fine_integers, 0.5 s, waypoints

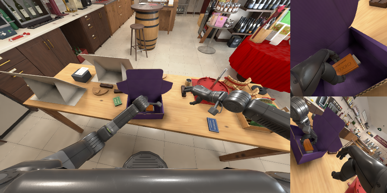R 418 -258 1001, 28 20 -94, 77 53 34, 51, tips 15 14 124, 24 80 126, 6 80 125, -10 40 66, -21 39 60. L 462 0 837, 0 0 -100, -100 5 0, 51, tips 15 -13 124, 23 -79 125, 7 -79 125, -10 -42 56, -22 -42 51. Base. Head 0 52. Camera 67 -3 1463, 62 0 -78, 0 -100 0
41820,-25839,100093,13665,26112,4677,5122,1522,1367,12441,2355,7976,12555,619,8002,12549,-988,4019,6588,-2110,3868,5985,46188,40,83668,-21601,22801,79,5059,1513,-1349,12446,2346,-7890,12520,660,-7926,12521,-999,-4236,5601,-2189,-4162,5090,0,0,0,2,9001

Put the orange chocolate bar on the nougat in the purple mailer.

41820,-25809,100103,13650,26115,4691,5173,1530,1299,12442,2353,7994,12557,616,8011,12547,-993,4114,6562,-2083,3861,5991,46167,68,83112,-21599,22800,77,3598,1517,-2488,12315,2282,-7260,12521,650,-7387,12429,-950,-4111,5692,-2152,-4163,5079,49,-8,0,8,8994
